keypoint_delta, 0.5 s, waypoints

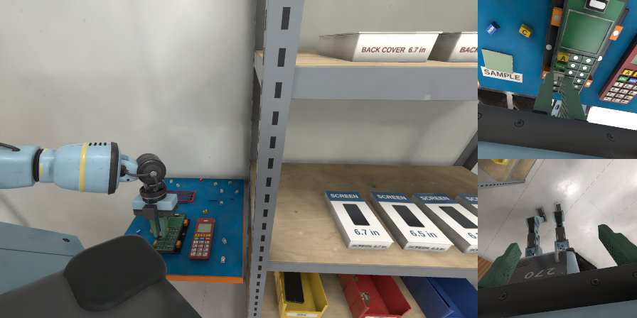R 224 189 -37, 0 100 -1, 78 0 -63, 110. L -237 493 380, 0 98 -21, 100 -1 -5, 13. Base. Head 39 32. Camera 547, 0 52 85, 100 0 0

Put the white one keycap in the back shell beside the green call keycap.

R500500500 L500510500496501500505501499 B500500500
